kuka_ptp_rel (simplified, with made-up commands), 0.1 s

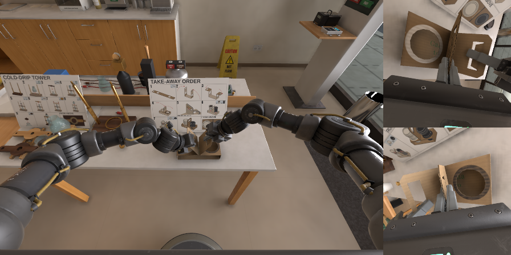R joints 65 26 -84 84 -50 -12 -43, 587 -73 100, 21 49 -84, 1 -86 -50, 1. L joints 57 21 -82 96 -42 -39 -38, 551 1 101, 42 -45 -79, 1 -87 50, 1. Torso joints 841. Base. Head 0 50. Camera 129 0 733, 64 0 -77, 0 -100 0

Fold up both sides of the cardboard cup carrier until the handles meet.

R: PTP_REL {A1 0.76, A2 0.67, A3 0.41, A4 1.04, A5 -1.01, A6 0.28, A7 0.83}
R: GRIP(0.0)
L: PTP_REL {A1 0.88, A2 1.52, A3 0.93, A4 2.50, A5 -2.04, A6 -0.36, A7 2.23}
L: GRIP(17.9)
